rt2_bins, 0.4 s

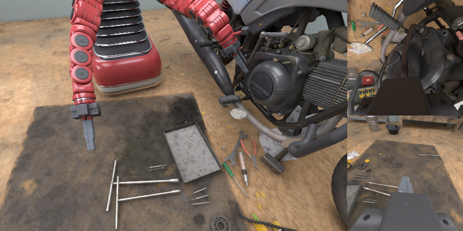R 800 -218 303, 84 -9 -53, -11 -99 0, 0. L 656 472 364, 53 53 -67, -66 75 7, 15. Camera 1141 -85 794, -59 26 -77, 36 93 4

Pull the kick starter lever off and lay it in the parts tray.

0 126 123 128 128 128 127 254 129 139 129 128 125 131 255
